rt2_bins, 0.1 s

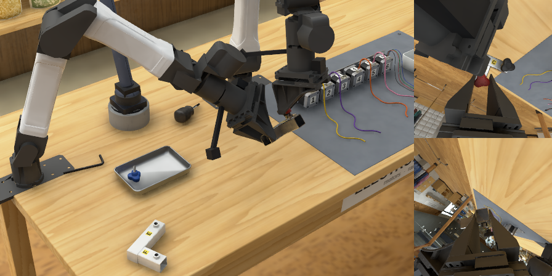R 354 134 97, 42 70 -58, -69 -17 -70, 25. L 345 184 154, 27 -7 -96, -36 92 -17, 28. Camera 1216 -700 986, -63 49 -60, 60 80 2

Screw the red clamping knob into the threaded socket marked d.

0 128 128 128 128 128 128 205 128 128 128 144 132 112 109
